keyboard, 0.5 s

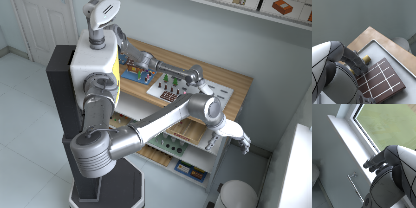R 274 770 604, 0 100 0, 100 0 3, 104, tips 9 -10 133, 25 112 135, 7 113 135, -11 113 131. L 363 1232 1302, 1 100 0, -80 1 60, 57, tips 13 -17 134, 25 -88 135, 6 -91 135, -11 -45 63. Base. Camera 1265, 3 69 72, 100 -4 0

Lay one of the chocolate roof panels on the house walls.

L> d24 r14 w69 x15 ring 0 -3 -3
